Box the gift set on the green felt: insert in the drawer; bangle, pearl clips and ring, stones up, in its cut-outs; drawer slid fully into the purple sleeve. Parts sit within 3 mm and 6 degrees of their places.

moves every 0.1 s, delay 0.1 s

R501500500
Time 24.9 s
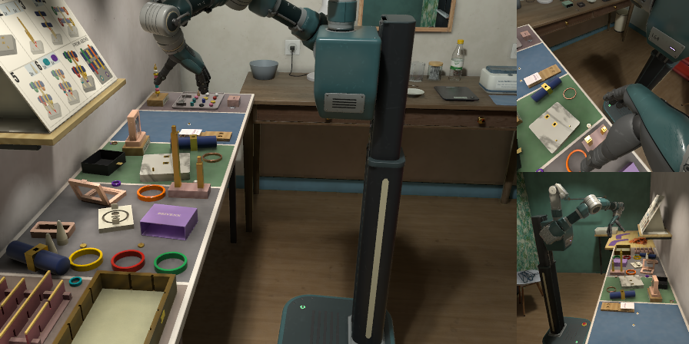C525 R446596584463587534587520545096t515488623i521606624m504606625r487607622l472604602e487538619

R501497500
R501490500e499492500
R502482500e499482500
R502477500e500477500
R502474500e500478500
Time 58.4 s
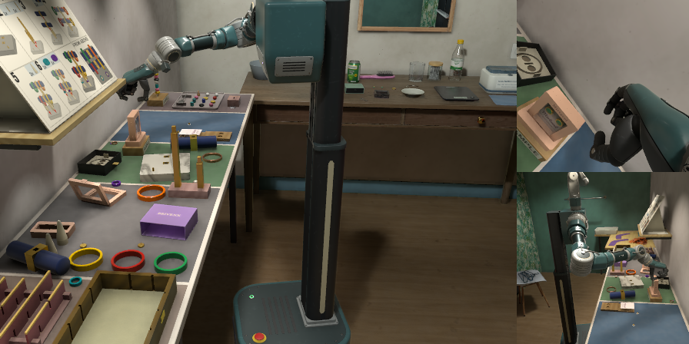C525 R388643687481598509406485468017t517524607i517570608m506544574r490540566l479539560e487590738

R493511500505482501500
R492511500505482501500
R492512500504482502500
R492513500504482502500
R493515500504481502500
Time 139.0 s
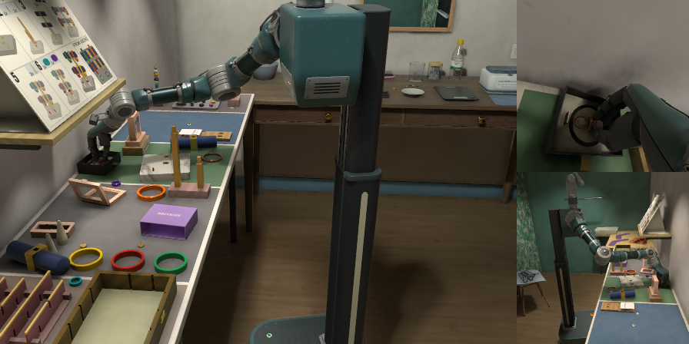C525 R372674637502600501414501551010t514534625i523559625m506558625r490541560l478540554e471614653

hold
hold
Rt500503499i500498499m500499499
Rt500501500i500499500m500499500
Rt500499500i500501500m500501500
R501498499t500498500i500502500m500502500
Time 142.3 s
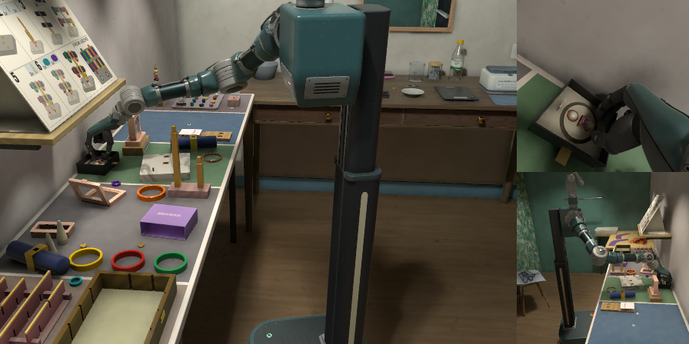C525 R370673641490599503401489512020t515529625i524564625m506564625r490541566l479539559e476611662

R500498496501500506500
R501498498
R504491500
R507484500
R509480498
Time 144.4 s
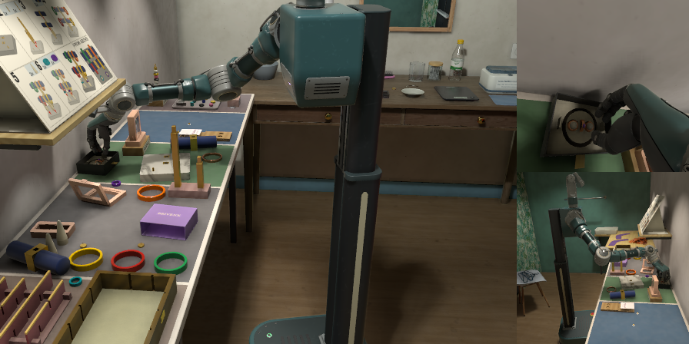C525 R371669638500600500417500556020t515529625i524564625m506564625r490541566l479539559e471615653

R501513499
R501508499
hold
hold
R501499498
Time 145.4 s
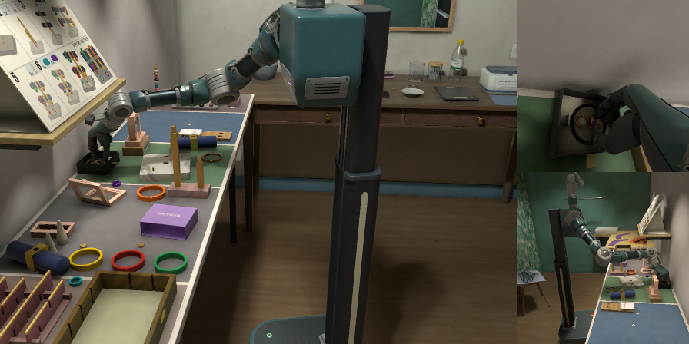C525 R372674637502600500419501559020t515529625i524564625m506564625r490541566l479539559e470617650

hold
R502498499
R502490500
R503481501
R504477500
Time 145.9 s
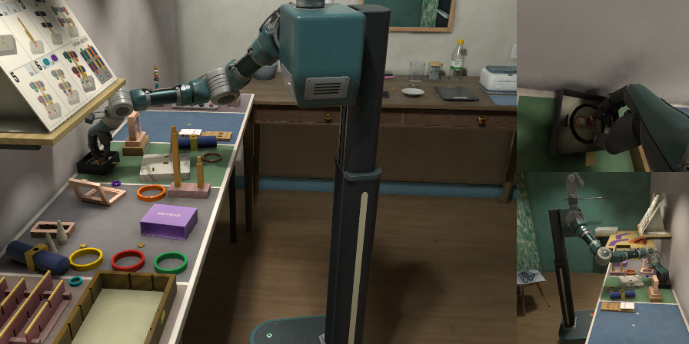C525 R372671637502600500419501559020t515529625i524564625m506564625r490541566l479539559e470616650

R504479499
R503487499
hold
R501498499
hold
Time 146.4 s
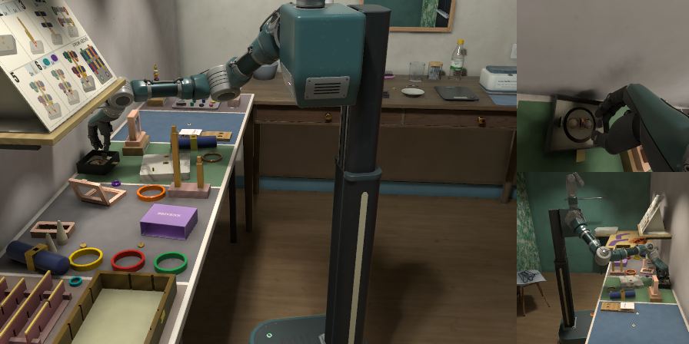C525 R373664637502600500419501559020t515529625i524564625m506564625r490541566l479539559e471615653

R501499499
Rt500496501i500506502m500497498
Rt500484502i498520503m499485486
Rt500469501i495532501m499481469
Rt500466498i495532497m500484458
Rt500474496i494521495m501494468
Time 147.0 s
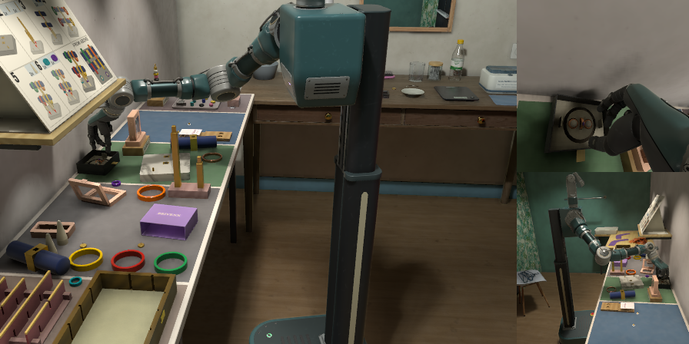C525 R373664637502600500419501559038t515514627i522585629m505549610r490541566l479539559e471615653

Ri495510497m501499484
Rm501499494
Rm500500496
R504499500500501501500t501502501i500494502e501497504
R515497501499502504500t500508502i500490502m500501498
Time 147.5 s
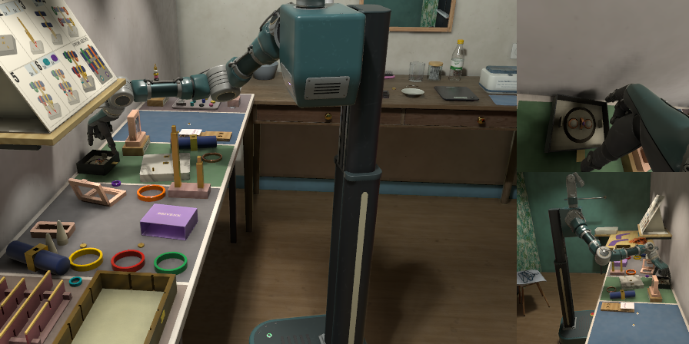C525 R373664637502600500419501559071t515488623i515605624m506543577r490541566l479539559e471615653

R529497504499503506500t500511501
R543498507498504509500t500506501
R552498508497505511500i500498499
R557498508497505511500
R557499508497505510500t500499499e550486534
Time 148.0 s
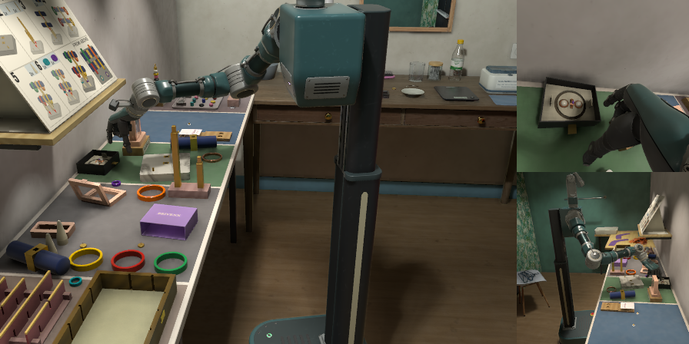C525 R390663640488599498424493564057t515497625i515595626m506543574r490541566l479539559e488615666

R557499508496506508500t500500499e546478532
R556498508496506505500t500502499
R556499509495505503500
R556502509494505503500
R555506509494505501500e527455522
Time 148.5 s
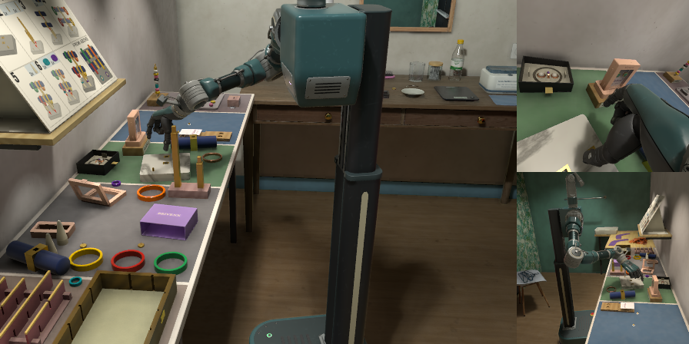C525 R419662645474596493432487572055t515499624i515594625m506543574r490541566l479539559e512603683

R552509508494505500500e513448520
R548512507494504499500e504451515
R545515506494504498500e503461510
R541516506495504498500
R536516505496503498500e526496500
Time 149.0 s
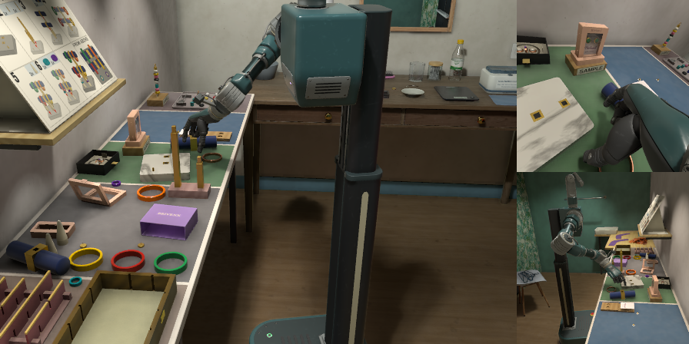C525 R447667650472595484439495579055t515499624i515594625m506543574r490541566l479539559e520580692

R529514505497503498500e538509496
R521511505498502499500e539513493
R513507503e526509494
R505503500500501500500
R500501499
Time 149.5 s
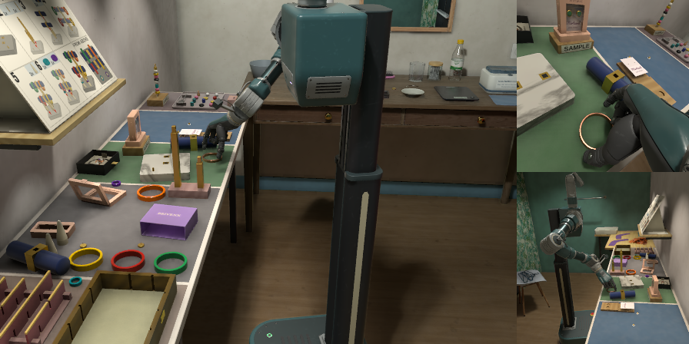C525 R460673653473594480442501581055t515499624i515594625m506543574r490541566l479539559e536582690

hold
R500500499
hold
hold
R499500498
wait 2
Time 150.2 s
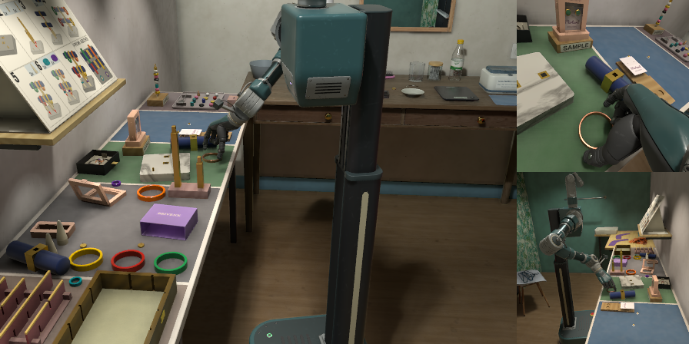C525 R461674653473594480442501582055t515499624i515594625m506543574r490541566l479539559e536583690

hold
R501505499
R501509499
R501509499501500500500
R501507499
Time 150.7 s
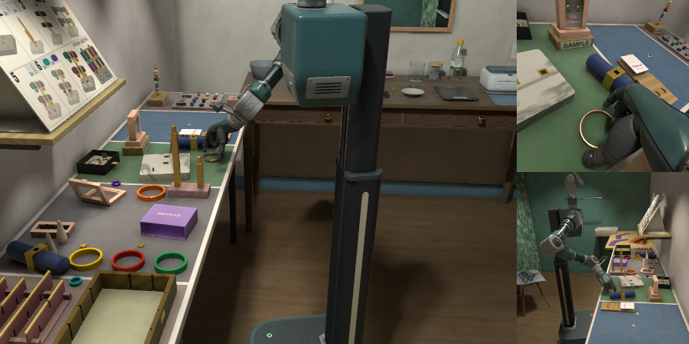C525 R461676653473594480442501582055t515499624i515594625m506543574r490541566l479539559e537585690

R500504499
hold
hold
Rt500507500i500493500
R500500499
Ri500493500
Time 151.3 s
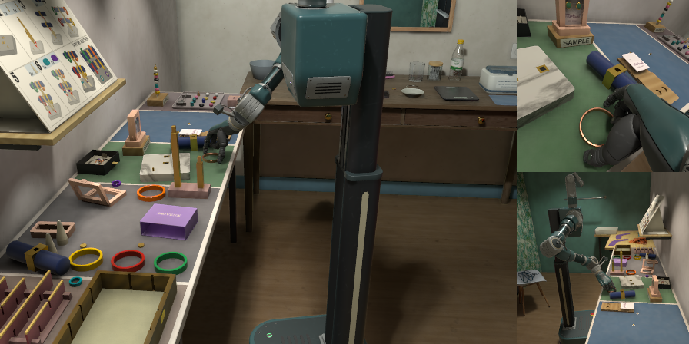C525 R461678653473595481442500582051t516501624i515591625m506543574r490541566l479539559e537587689

Rt499507500i500493500
Rt499507500i500493500
Ri500493500
Rt500503501i500498501
Rt500507500i500494500m500500498r500500498l500500499
Rt500508500i500494500m500500497r500500497l500500497
Rm500500497
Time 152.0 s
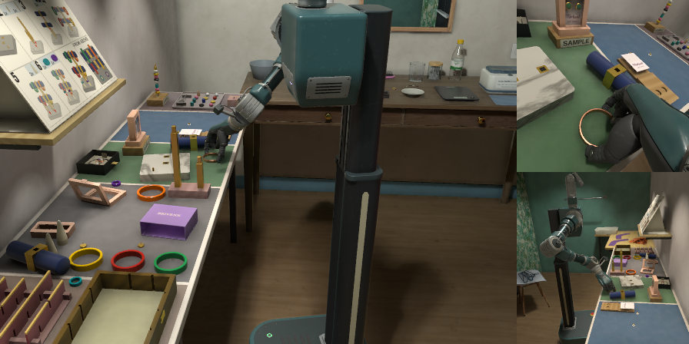C525 R461677652473595481442500582043t516506624i515584625m506544573r490541565l479539559e537586689

Rm500500497r500500497
Rm500500497r500500497l501501498
hold
Rm500500497r500501497l500501498
hold
R500495499501501500500e496495502
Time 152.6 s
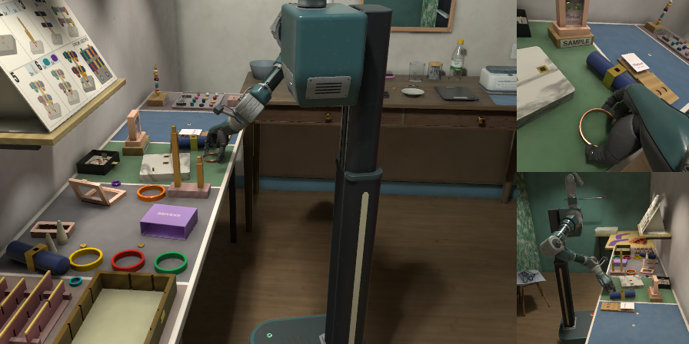C525 R461677652473595481442500582042t516506624i515584625m506544568r490541560l479541554e537587689

R498485498502502500500
R488478496503504502500
R475478494506507504500
R462478492506508506500e484530494
R454478491503505507500e479529492
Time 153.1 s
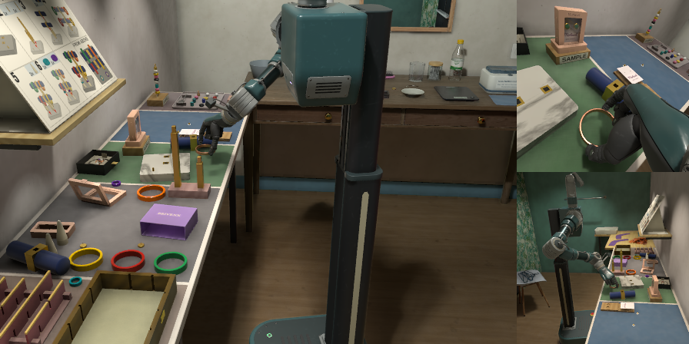C525 R453669651468594490449492586042t515507624i515584625m506544567r490541559l478541554e534589689

R450480492501501507500e478526491
R448483492500499506500e477526490
R448488491499500505500e474529486
R447493490499501504500e470533480
R446498489e466533476
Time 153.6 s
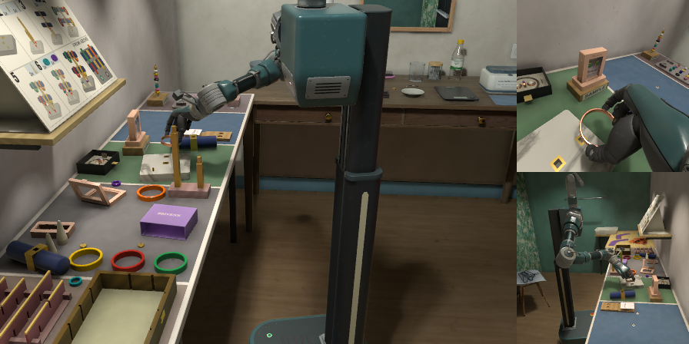C525 R425660647459591491453487587042t515507624i515584625m506544567r490541559l478541554e521605683

R446502489500502500500e462531473
R446503489499502499500e458526470
R445502488498501498500e456519470
R447502489497500496500e455513470
R449503490497500495500e456507470
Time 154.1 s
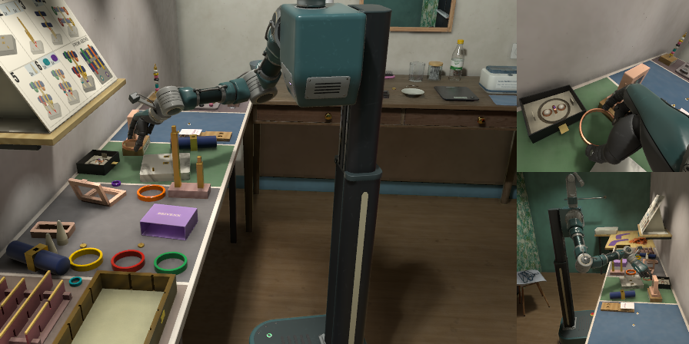C525 R395662640461591490454490588042t515507624i515584625m506544567r490541559l478541554e499621667

R454505491497500495500e459502472
R461507492497500495500
R470509494498500496500
R478509496499500497500
R487507497499500498500
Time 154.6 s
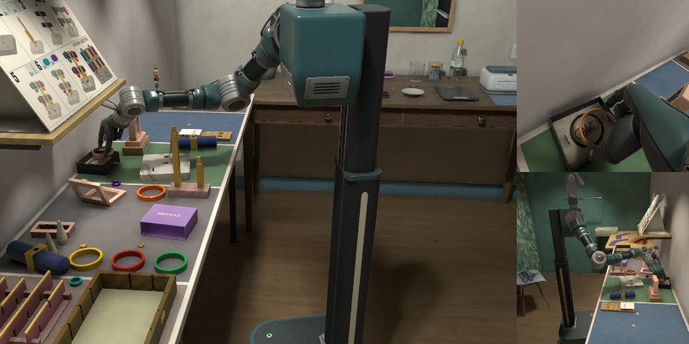C525 R373667635470594485453499588042t515507624i515584625m506544567r490541559l478541554e479622652

hold
R500499500500501500500
hold
hold
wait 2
R502500500
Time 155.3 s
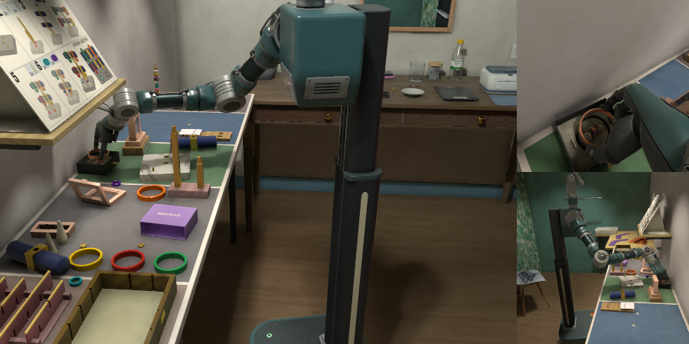C525 R371668635472595485454500589042t515507624i515584625m506544567r490541559l478541554e475622648

hold
R502499500
hold
hold
R500506498
R500513496499500501500
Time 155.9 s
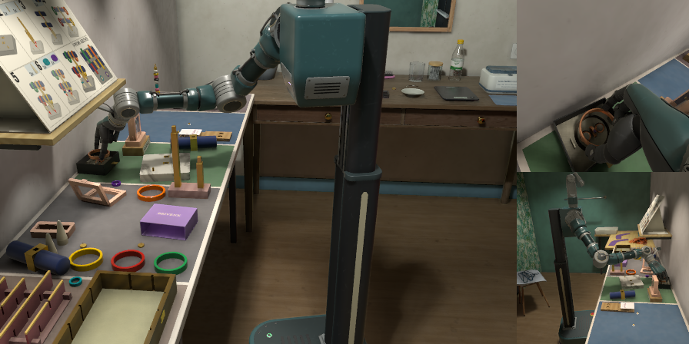C525 R371668635472595485454500589042t515507624i515584625m506544567r490541559l478541554e475622649

R501514496
R501509498500500501500
R501504500
hold
R501499499
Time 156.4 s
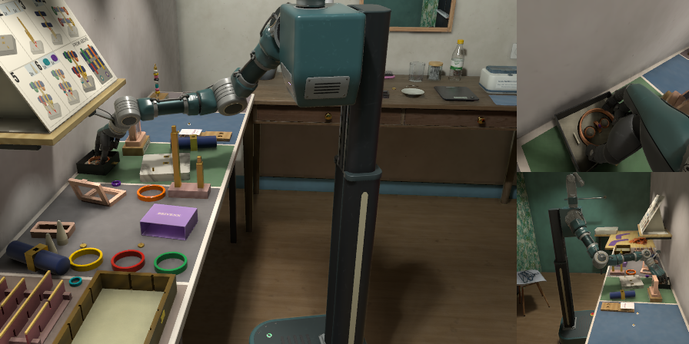C525 R371674634471594484454500589042t515507624i515584625m506544567r490541559l478541554e476624647

hold
hold
hold
hold
R501498499
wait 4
R500500500
hold
hold
hold
Rt500503500i500497500
R502498499t501500500i500499500
Rt500499500i500501500
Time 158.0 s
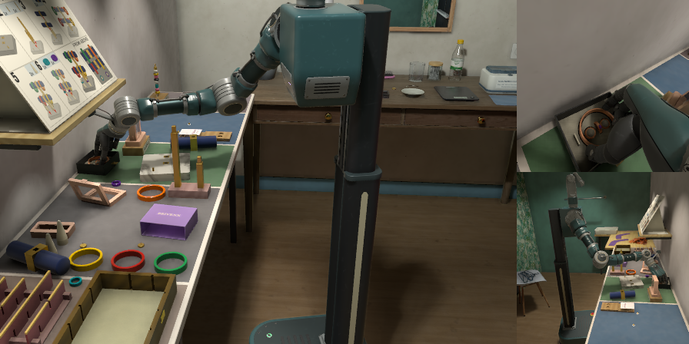C525 R370674634470594484454500589042t515507624i515584625m506544567r490541559l478541554e476624646

Rt500498500i500502500
R502493500t500498500i500503500
R503486500t500497500i500503500
R506482502t500498500i500504500m500500503r500500502l500500502
R508483503m500500505r500498503l501498503
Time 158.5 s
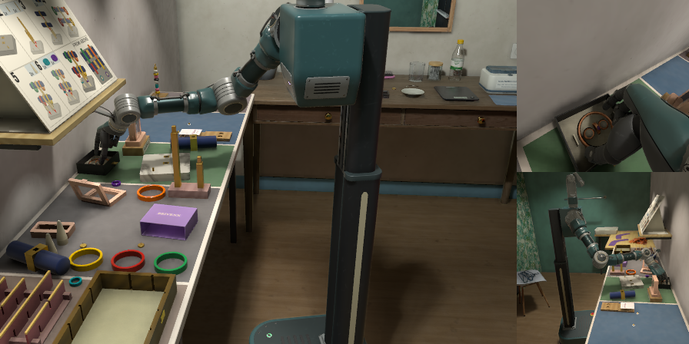C525 R371672634470594484454500589046t515504624i515587625m506544567r490541559l478541554e476623647

R507489502m500500505r500498503
Rm500500504r500499503l501499503
hold
Rm500500502r500500502l500500502
hold
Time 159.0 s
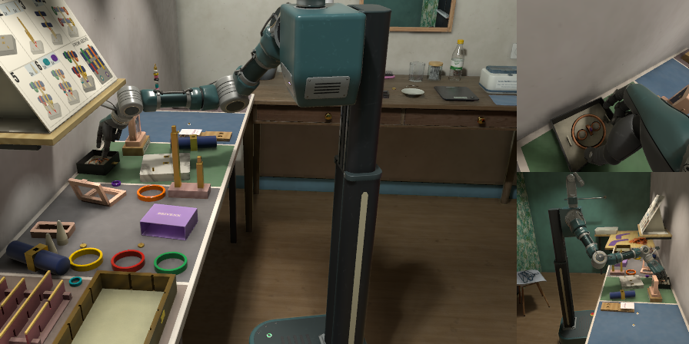C525 R373666635470594484454500589049t515503624i515590625m506543573r490540564l479539558e478623650

Rt500499501i501503501m500500505r500500501
Rt500494501i504508501m499505522
Rt500489500i506509500m498527543
Rt500488498i506511498m500552544r500501501
Rt500491498i505508498m501552527
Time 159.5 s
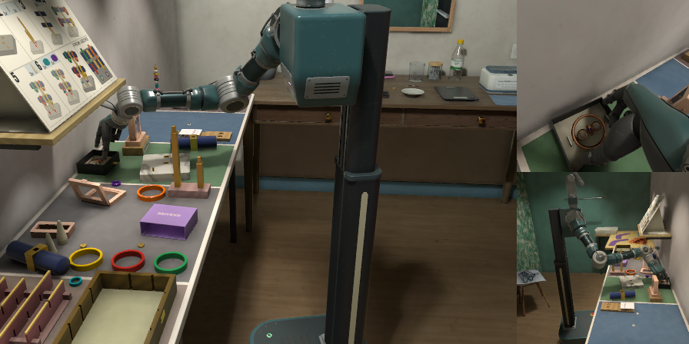C525 R373667635470594484454500589069t515494625i519599626m504557609r490540565l479539559e478623650

Rm502537508
Ri502502500m501518500
hold
R503498499500499500500
R512492498498496501500e509496515
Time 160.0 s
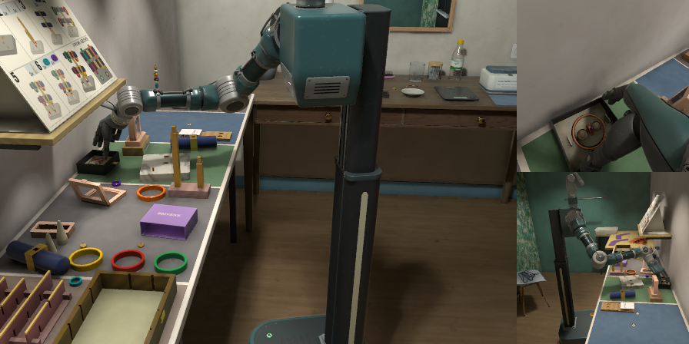C525 R373666635471594484454500589096t515487623i524606624m506606625r490540566l479539559e478623650

R522485497497492502500
R533477495496487502500
R540472490495483501500
R543468486496482500500
R542467482498481499500
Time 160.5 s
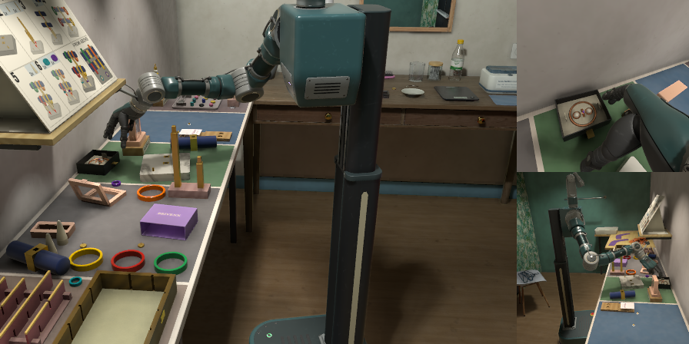C525 R388656632473592472436505577096t515487623i524606624m506607625r490540566l479539559e489619664

R539466478499481497500e517472530
R537466476501481496500
R535467474502481495500
R533468472502480495500
R530469471503481495500
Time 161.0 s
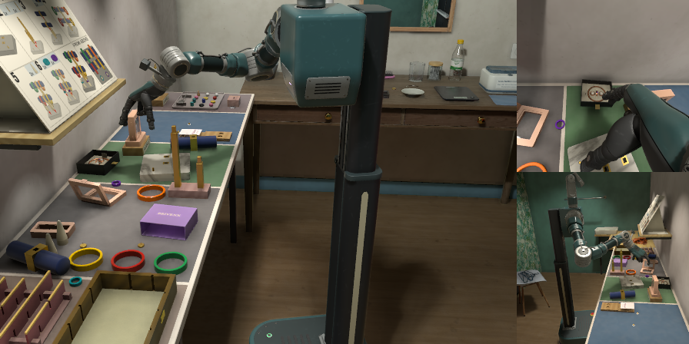C525 R408638620490593465414509551096t515487623i524606624m506607625r490540566l479539559e497606678

R527471470503481495500
R524474468503481495500
R522477467504481495500
R520479466503481496500
R518482465503481497500
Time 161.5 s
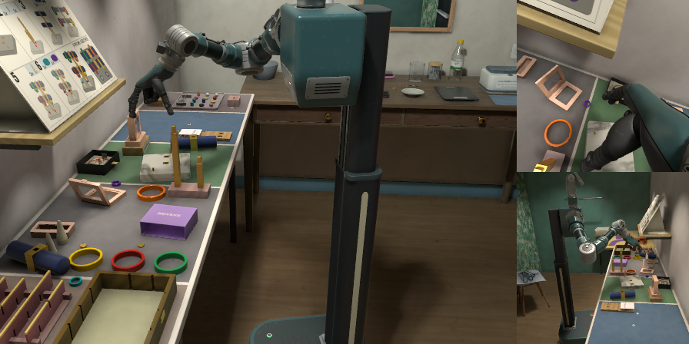C525 R422624604509595471403515519096t515487623i524606624m506607625r490540566l479539559e490601678

R516485464503481498500
R514488463502481499500
R513492464502481500500
R512496464502481501500
R511500464502481502500
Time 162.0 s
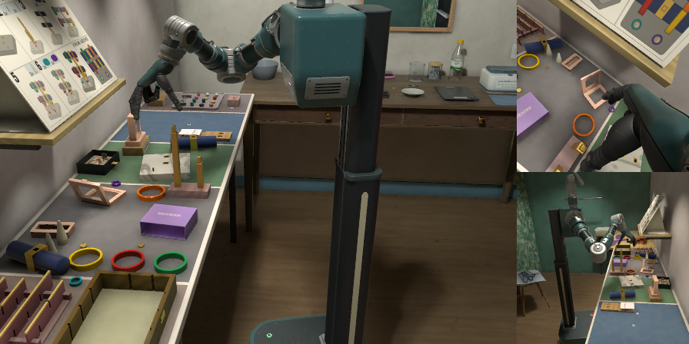C525 R430618587520596480402517487096t515487623i524606624m506607625r490540566l479539559e476604667

R509503465502482503500
R508507467502482504500
R508511468502482505500
R508515470502483506500
R507518473502483508500
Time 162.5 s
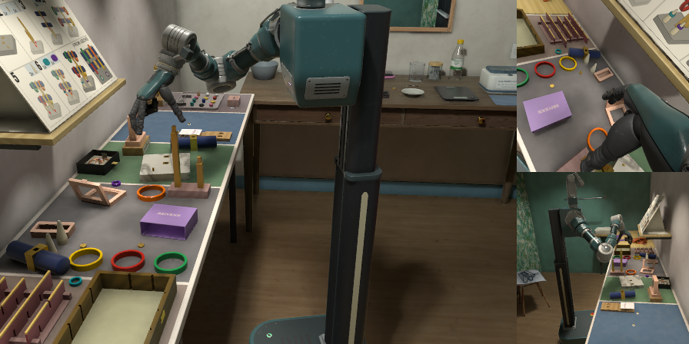C525 R435621568518598492413512452096t515487623i524606624m506607625r490540566l479539559e467609655

R508522475502483509500
R508525477502483509500
R508528479503484509500
R508529480503485510500
R508531480503485510500
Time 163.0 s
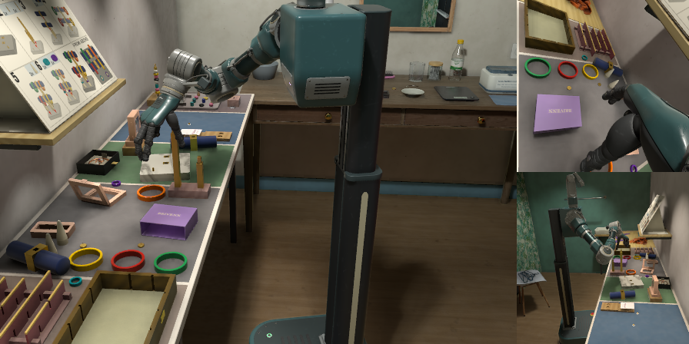C525 R437633557505600500429503429096t515487623i524606624m506607625r490540566l479539559e468615650

R508533481504484510500
R508533482504484510500
R508533482504484510500
R507533482504485509500
R506531482503485508500
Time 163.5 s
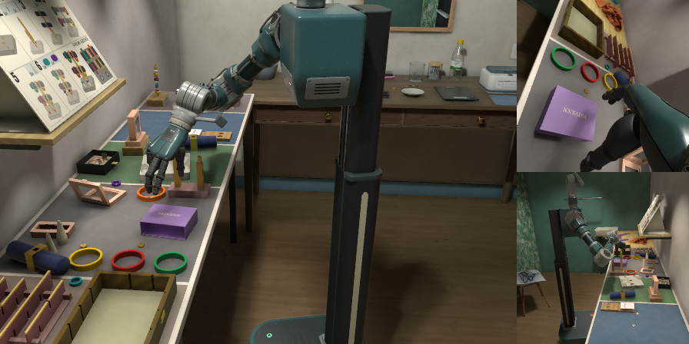C525 R441653546484599506456498410096t515487623i524606624m506607625r490540566l479539559e471620646

R505526484503486506500
R504521486503489504500
R503515488502491503500
R502511490501493503500
R502506495
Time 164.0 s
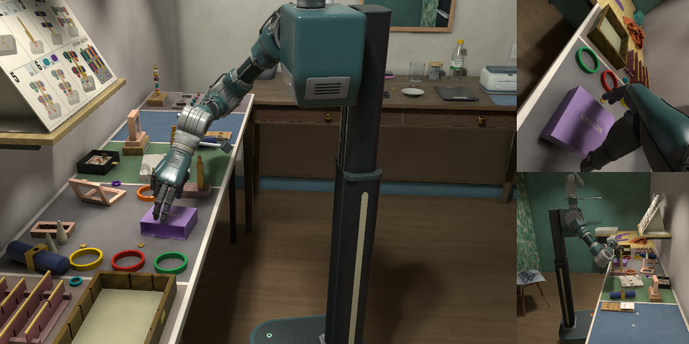C525 R442665539474596506477500403096t515487623i524606624m506607625r490540566l479539559e471623641

hold
hold
R500499499
R500501499501500500500
R500506499501500499500
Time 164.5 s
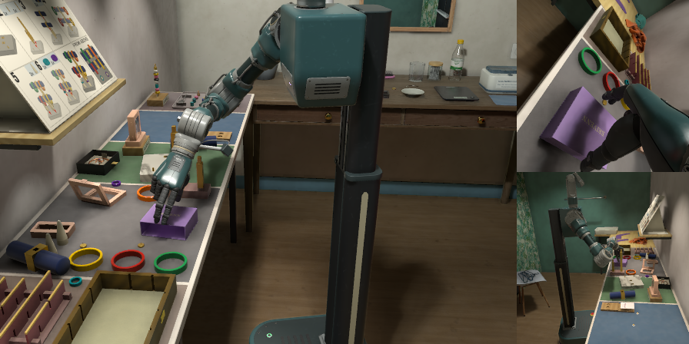C525 R443666538473596506479500402096t515487623i524606624m506607625r490540566l479539559e471624640

R499512499501500498500
R499514500500499498500
R499513500500499498500
hold
R501502499
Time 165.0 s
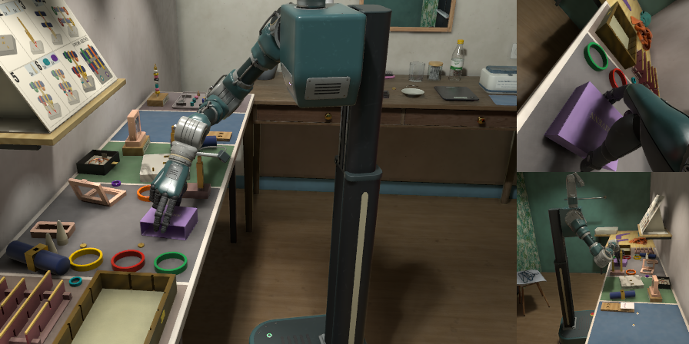C525 R442672538476597506480502402096t515487623i524606624m506607625r490540566l479539559e472624640

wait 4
R500501500
hold
R501501499
Ri500499500
hold
hold
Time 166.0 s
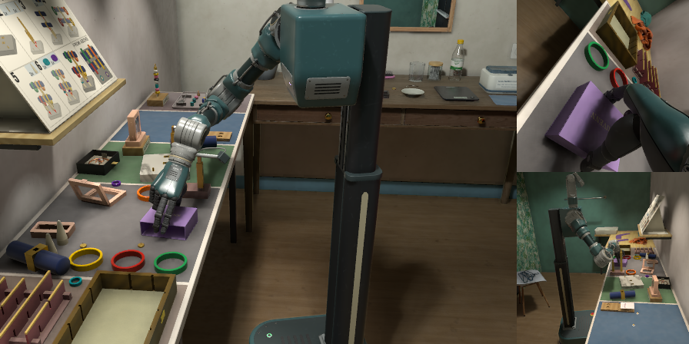C525 R442673538476597506480501402096t515487623i524606624m506607625r490540566l479539559e472624640

Ri500497501m500495500
hold
Rm500495500
Rm500495500
Rm500495500
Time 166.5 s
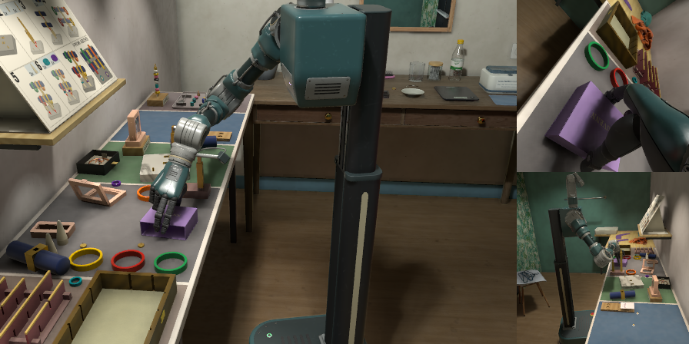C525 R442673538476597506480502402096t515487623i524604625m506602625r490540566l479539559e472624640

Rm500495500
Rm500495500
Rm500495500
Rm500495500
Rt500504501i500496501m500499500
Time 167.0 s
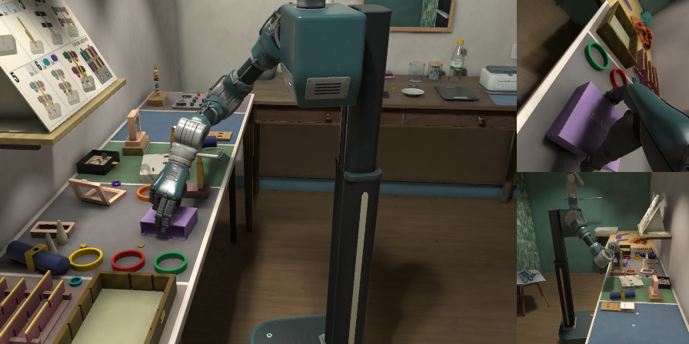C525 R442673538476597506480502402096t515486622i524603625m506593625r490540566l479539559e472624640

Rt500507502i500495501r500500498l500501498
Rt500507502i500496501r500500497
Rt500508503i500494501m500495500l501500497
Rr500500497l501500498
Rr500500497l500501498
Ri500497500m500497500
hold
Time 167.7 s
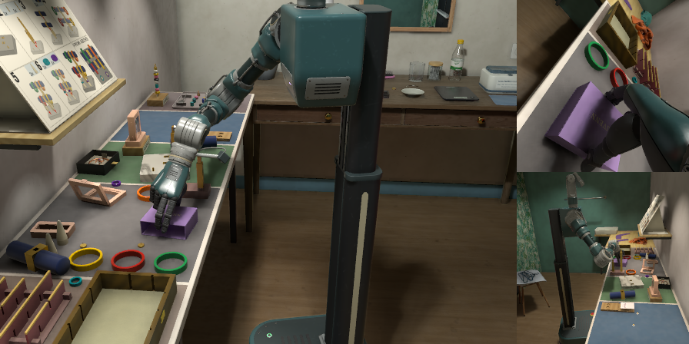C525 R442673538476597507480502402094t515487622i524599625m506592625r490540562l479540556e472624640

R501500499r500501499l500500499
R501498499
R501495500
R501493500
R501486499
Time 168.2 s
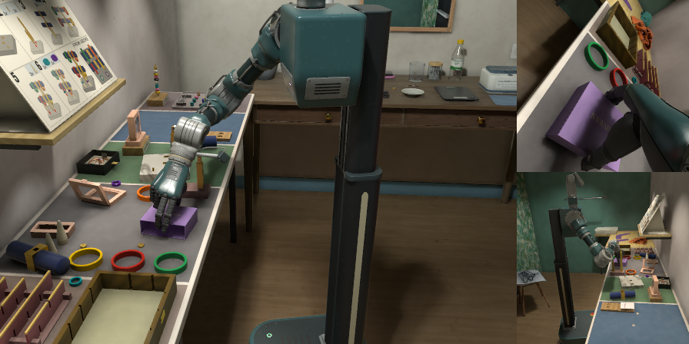C525 R442672538476597507480502402090t515490624i524599625m506592625r490541560l478540554e471624640

R501477499
R501465499e487487501
R502455500
R502449501
R502447502
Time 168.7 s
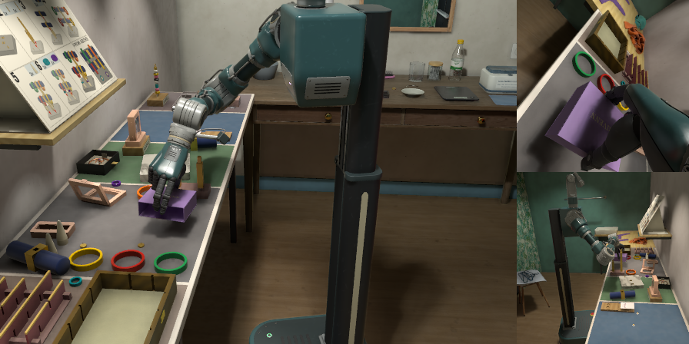C525 R442657539476597506480501402090t515490624i524599625m506592625r490541560l478540554e466619640

R500446506
R499446511
R498449516
R498453520501500500500
R498459521
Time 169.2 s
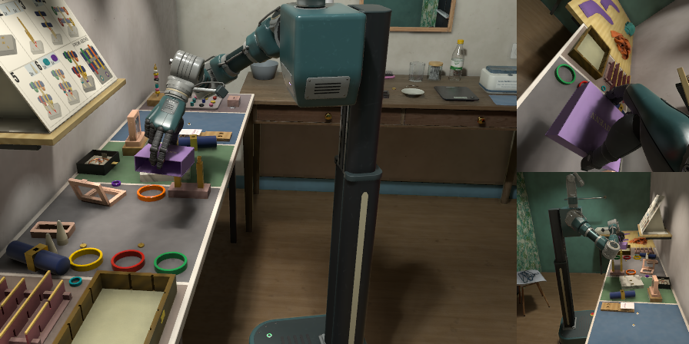C525 R441628543476597506480501402090t515490624i524599625m506592625r490541560l478540554e457608641

R498465519
R498473515
R499479511
R500486506
R500494502
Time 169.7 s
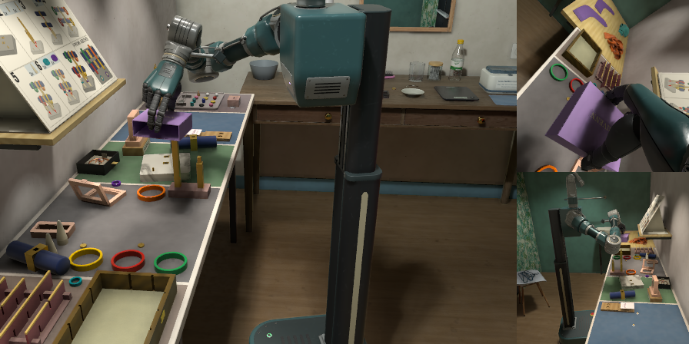C525 R439611553476597506480501402090t515490624i524599625m506592625r490541560l478540554e455598647

hold
R501500499
hold
B500498500
B500493500
B499485500
